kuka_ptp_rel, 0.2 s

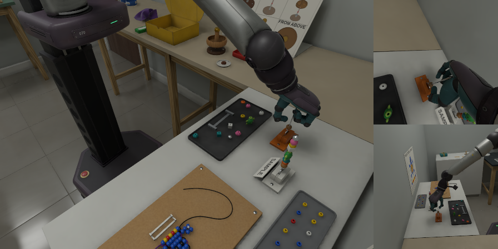R joints -14 76 -17 48 -121 -31 118, 777 148 70, 0 0 -100, 85 53 0, 13, tips 18 27 107, 18 67 108, 7 43 73, -10 40 62, -21 39 57. Torso joints 767. Camera 842 -355 477, -48 55 -68, 78 63 -4

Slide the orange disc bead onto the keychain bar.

PTP_REL {A1 0.29, A2 0.19, A3 -0.14, A4 -0.48, A5 -0.05, A6 -0.37, A7 0.04}
GRIP(12.3)
SET_ring({ring_x 0.0, ring_y -0.4, ring_z 1.5})
